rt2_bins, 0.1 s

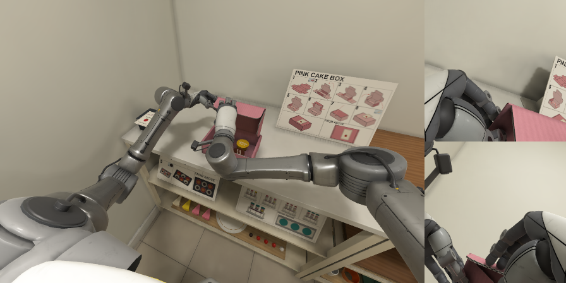R 643 228 1067, 81 34 -47, 50 0 87, 27, tips 15 29 134, 25 71 136, 6 75 135, -12 76 131. L 722 272 1033, 21 -84 -50, -97 -24 -1, 0, tips 18 -46 131, 24 -60 134, 7 -65 135, -12 -66 132. Base. Head 25 43. Camera 129 36 1429, 66 30 -69, 42 -91 0

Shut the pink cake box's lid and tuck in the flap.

0 127 128 128 128 141 128 167 127 125 128 128 131 128 128 132 128 128 131 128 128 128 128 128 128 128 255 128 128 128 128 128 128 127 129 128 128 128 128 128 128 128 128 128
